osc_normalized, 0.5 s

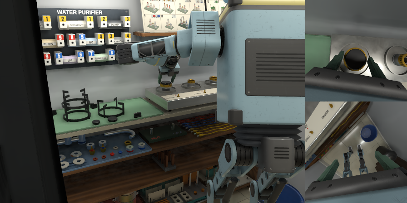R 310 -97 1053, 0 0 -100, 0 -100 0, 110. L 474 372 909, 48 16 -87, 32 -95 1, 72. Base. Camera -1009 421 1287, 95 2 -33, 2 -100 1

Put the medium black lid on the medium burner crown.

[0.000, 0.000, 0.000, 0.000, 0.000, 0.000, -1.00, -0.036, 0.033, 0.088, 0.003, 0.000, 0.118, -0.31, 0.000, 0.000, 0.000]
